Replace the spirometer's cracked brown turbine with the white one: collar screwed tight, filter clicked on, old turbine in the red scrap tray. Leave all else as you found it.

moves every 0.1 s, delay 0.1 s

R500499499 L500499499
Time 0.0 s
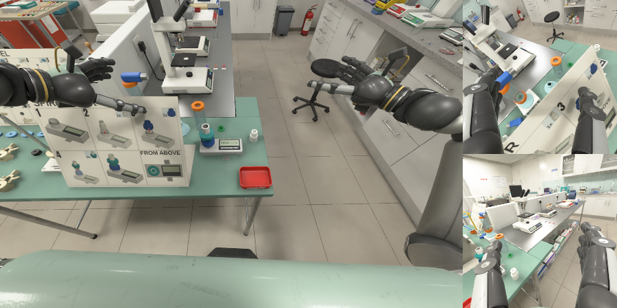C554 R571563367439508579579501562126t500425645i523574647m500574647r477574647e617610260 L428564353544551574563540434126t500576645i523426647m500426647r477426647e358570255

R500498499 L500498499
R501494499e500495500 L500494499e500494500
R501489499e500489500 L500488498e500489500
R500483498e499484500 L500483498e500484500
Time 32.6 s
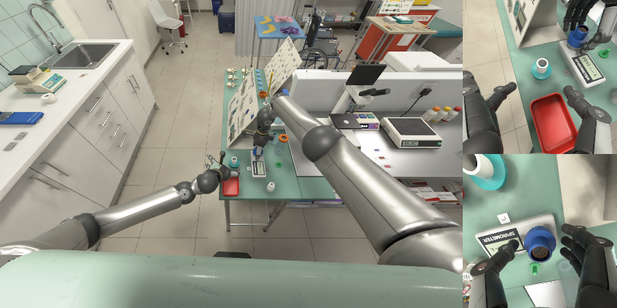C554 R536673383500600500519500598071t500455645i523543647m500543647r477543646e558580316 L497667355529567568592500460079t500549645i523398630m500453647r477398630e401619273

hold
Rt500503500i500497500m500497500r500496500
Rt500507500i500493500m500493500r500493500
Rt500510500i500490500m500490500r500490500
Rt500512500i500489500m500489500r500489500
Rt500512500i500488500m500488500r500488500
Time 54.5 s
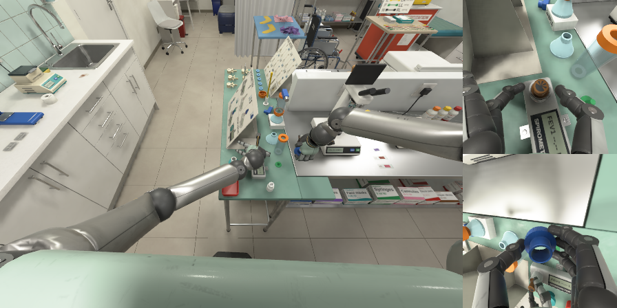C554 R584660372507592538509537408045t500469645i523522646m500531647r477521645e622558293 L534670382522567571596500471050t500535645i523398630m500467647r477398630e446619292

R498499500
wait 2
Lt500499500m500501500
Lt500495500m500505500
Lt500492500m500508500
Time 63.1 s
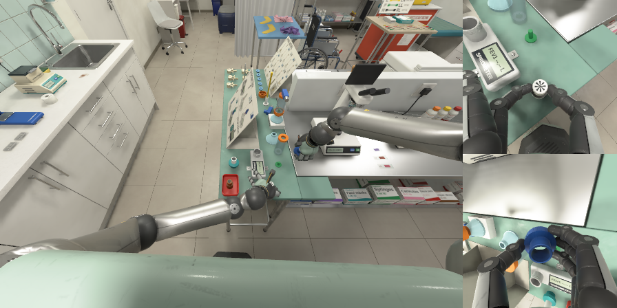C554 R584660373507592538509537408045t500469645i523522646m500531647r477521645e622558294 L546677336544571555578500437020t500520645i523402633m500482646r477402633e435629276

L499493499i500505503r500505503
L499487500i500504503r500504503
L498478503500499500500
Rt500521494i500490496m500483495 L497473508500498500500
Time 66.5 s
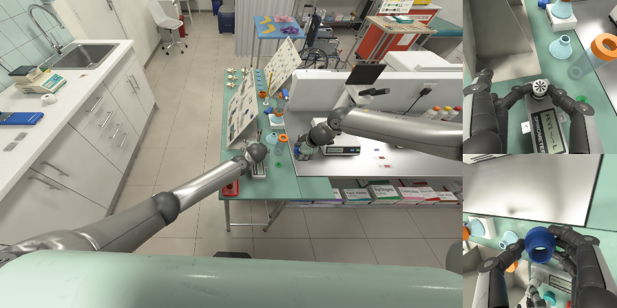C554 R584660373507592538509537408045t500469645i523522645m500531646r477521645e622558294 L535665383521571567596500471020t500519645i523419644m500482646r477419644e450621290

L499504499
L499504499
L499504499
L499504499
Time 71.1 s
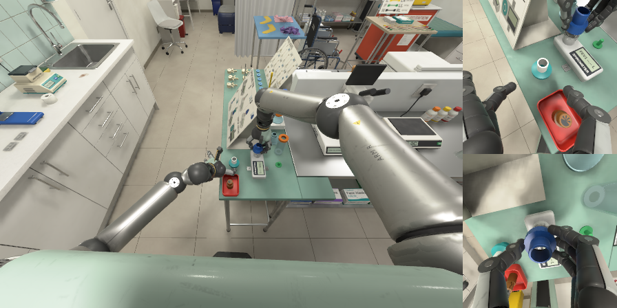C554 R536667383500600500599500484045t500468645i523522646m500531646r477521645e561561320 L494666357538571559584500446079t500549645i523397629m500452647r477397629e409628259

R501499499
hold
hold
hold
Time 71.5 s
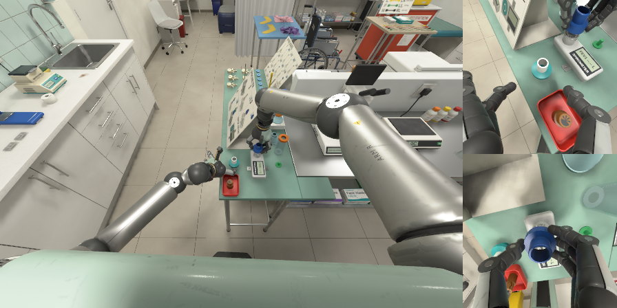C554 R536667384500600500599500484045t500468645i523522646m500531646r477521645e561561321 L494666357538571559584500446079t500549645i523397629m500452647r477397629e409628259

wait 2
R502499497 L502500499
hold
R502499498
hold
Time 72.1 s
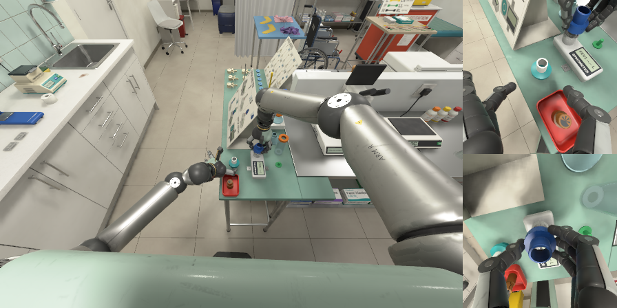C554 R536667383500600500599500484045t500468645i523522646m500531646r477521645e562561321 L494667357538571559584500446079t500549645i523397629m500452647r477397629e409628259

hold
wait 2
R501500498
R501502498
R501504498
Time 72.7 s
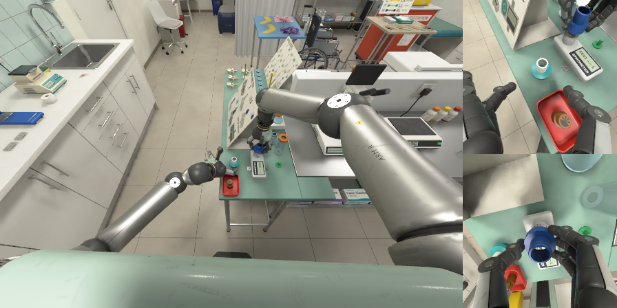C554 R536667383500600500599500484045t500468645i523522646m500531646r477521645e562561321 L494667357538571560584500446079t500549645i523397629m500452647r477397629e409628259

R501504498
R500504498
R500504498
R501504498
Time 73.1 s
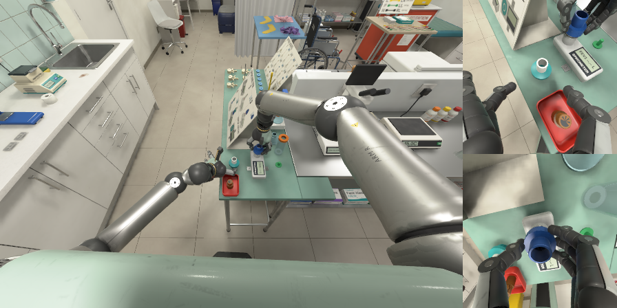C554 R536670383500600500599500484045t500468645i523522646m500531646r477521645e561562320 L494667357538571559584500446079t500549645i523397629m500452647r477397629e409628259

R501504498
R501504498
R501504498
R501504498
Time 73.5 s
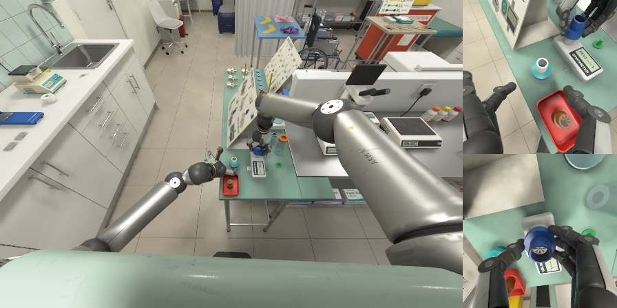C554 R537672383500600500599500484045t500468645i523522646m500531646r477521645e560564320 L494667357538571559584500446079t500549645i523397629m500452647r477397629e409628259

R501504498
R501504498
R501499498
hold
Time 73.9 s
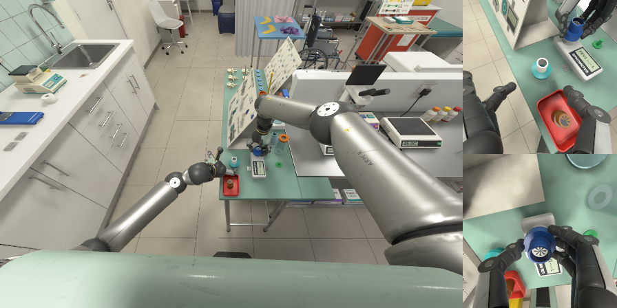C554 R537673384500600500599500484045t500468645i523521645m500531646r477521645e559566320 L494666357538571560584500446079t500549645i523397629m500452647r477397629e409628260

hold
hold
hold
hold
R501499498500517500500
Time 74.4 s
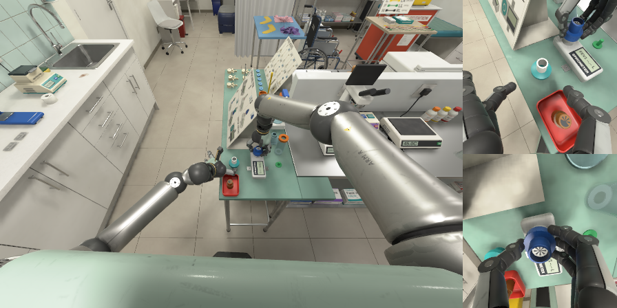C554 R536673383500600500599500484045t500468645i523521645m500531646r477521645e559565320 L494666357538571560584500446079t500549645i523397629m500452647r477397629e409628260

R501500499500535500500
R501500499500546501500
R501500499500552501500
R502500499500555500500
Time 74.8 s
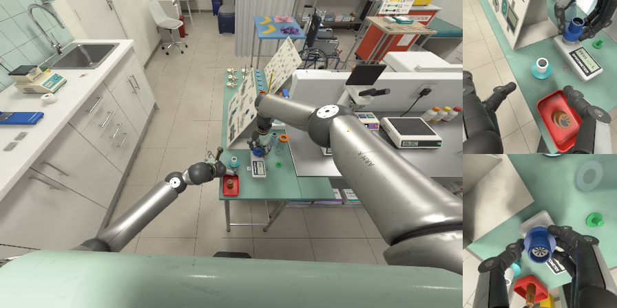C554 R536673384500600500583500445045t500468645i523521645m500531646r477521645e559568320 L494666357538571560584500446079t500549645i523397629m500452647r477397629e409628260

R502500499500555500500
R502500499500555500500
R502500499500556500500
R502500499500556500500
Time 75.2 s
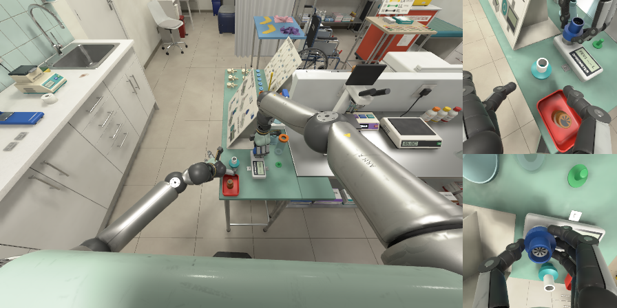C554 R536673384501600500517500401045t500468645i523521645m500531646r477521645e557572319 L494667358538571560584500446079t500549645i523397629m500452647r477397629e409628260

R502500498500556500500
R502500498500556501500e492504499
R502500498500556501500e494502500
R502500498500556500500e495501500
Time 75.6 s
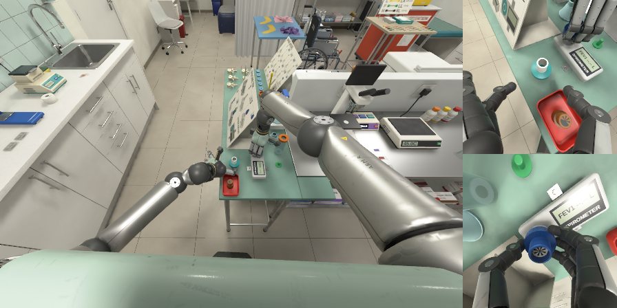C554 R536673384500600500438500421045t500469645i523522646m500531646r477521645e554575318 L494667358538571560584500446079t500549645i523397629m500452647r477397629e409628260

R501500498500555500500e496502501
R501500498500555500500e497501500
R501500498500556500500e497500500
R501500497500555500500e497501501
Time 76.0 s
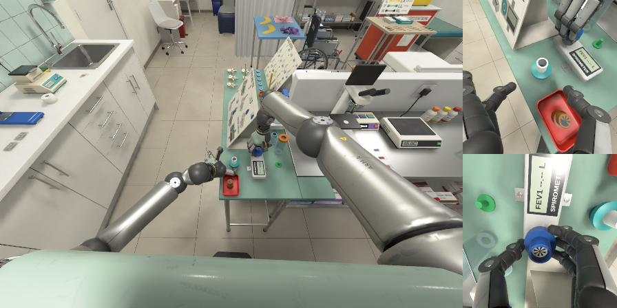C554 R536673384500600500400500493045t500469645i523522646m500531646r477521645e553574318 L494667358538571560584500446079t500549645i523397629m500452647r477397629e409628260

R500500497500555500500e497501500
R500500498500556501500e497502501
R500500498500555501500e495503500
R500500498500555500500e492502499
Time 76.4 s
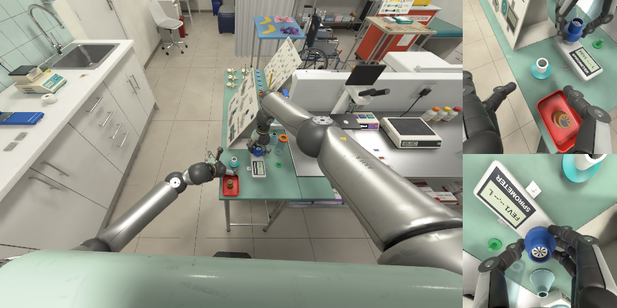C554 R536673384500600500428500569045t500468646i523522646m500531646r477521645e554575318 L494667358538571560584500446079t500549645i523397629m500452647r477397629e409628260

R499500498500554500500
R499500498500548500500
R499500498500541501500e491502499
R499500498500524500500
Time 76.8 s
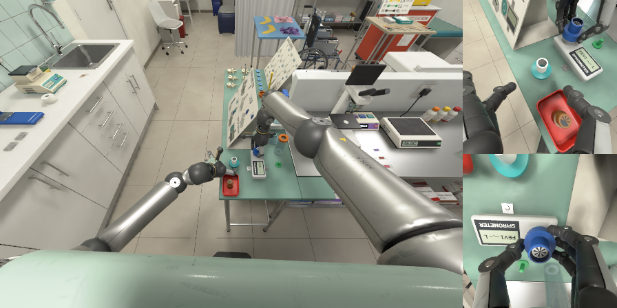C554 R536673384500600500497500600045t500468646i523521646m500531646r477521645e551575318 L494667358538571560584500446079t500549645i523397629m500452647r477397629e409628260

R499500498500508500500t500522493i500492497m500485497e498500499
Re502500499
Re500500498
Re497501498
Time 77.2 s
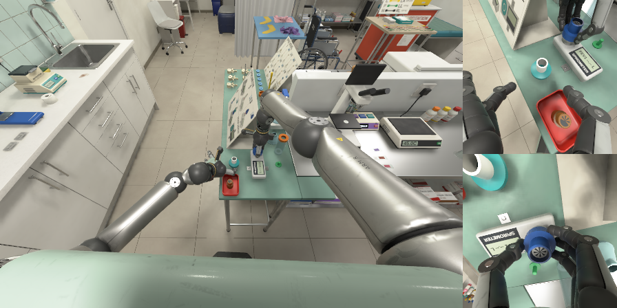C554 R536673384500600499519500598045t500468645i523521645m500530646r477521645e551575318 L494666358538571560584500446079t500549645i523397629m500452647r477397629e409628260

Re498501498
Re498501498
hold
hold
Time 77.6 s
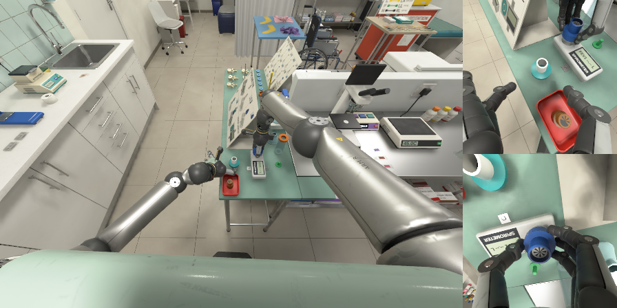C554 R536673384500600499519500598045t500468645i523521645m500530646r477521645e551575318 L494666358538571560584500446079t500549645i523397629m500452647r477397629e409628260

R500501497500499501500t500517496i500494498m500488498r500496499
R501499499499498500500t500506499i500498500m500496500r500499500
R501498499t500499500i500501500m500501500r500501500e485499498 Le501501502
R500498499500499500500e490497498
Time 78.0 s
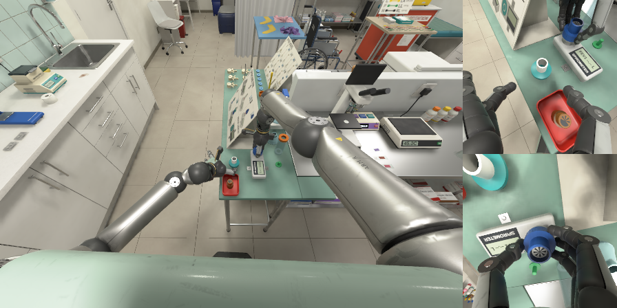C554 R536672384500600499518501598046t500467646i523521645m500530646r477521645e549574318 L494665358538571560584500446079t500549645i523397629m500452647r477397629e409628260

Rr500502500e496498498
R501499497501497501500t500501500i500502500m500502500r500502500
R501498498501483500500t500499500i500504500m500504500r500504500e513496503
R500498498501467500500t500495499i500510501m500507500r500511501
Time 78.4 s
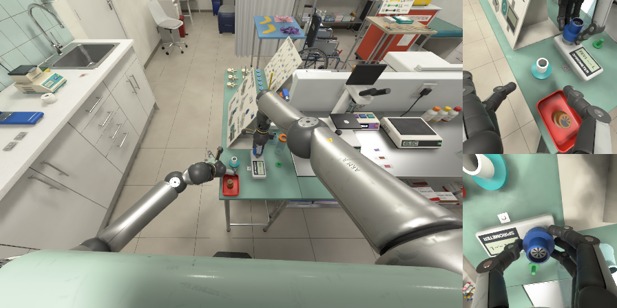C554 R536673384500600498517502599049t500465646i523522645m500531646r477522645e548574317 L494666357539571559584499446079t500549645i523397629m500452647r477397629e409628260

R501498497501455500500t500492499i500515501m500510500r500515501
R500498497501448501500t500488498i500516501m500511500r500516501
R501498496500446500500t500492499i500512500
R501499496500446500500t500497500i500507500m500503500r500507500
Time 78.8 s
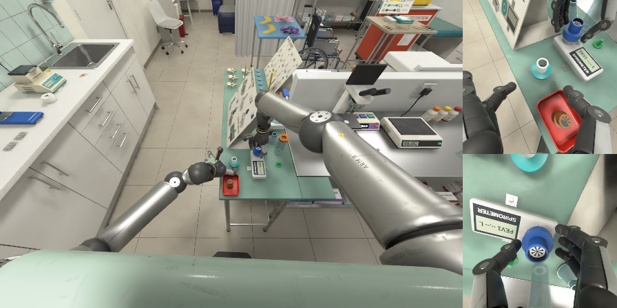C554 R536673384501600500456501590066t500457645i523536646m500541646r477536646e555571319 L494666357538571559584500446079t500549645i523397629m500452647r477397629e409628259

R500498497501446500500t500501500
R501499497501445500500m500499500
R501499497501446500500
R501499497501446500500e502498501 L501500500
